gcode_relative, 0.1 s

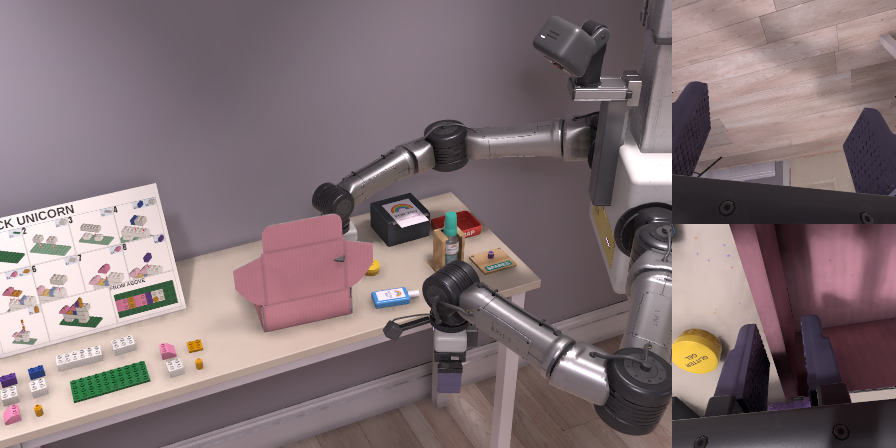R 666 -96 68, 0 0 -100, 94 35 0, 26. L 429 406 215, 0 0 -100, 0 -100 0, 94. Base. Camera 506 1574 1281, 8 -83 -55, -100 -7 -4

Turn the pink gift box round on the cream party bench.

T1 G91 G1 X0.2 Y0.1 Z-1.9 A-0.2 B0.4 C0.0 S20.0
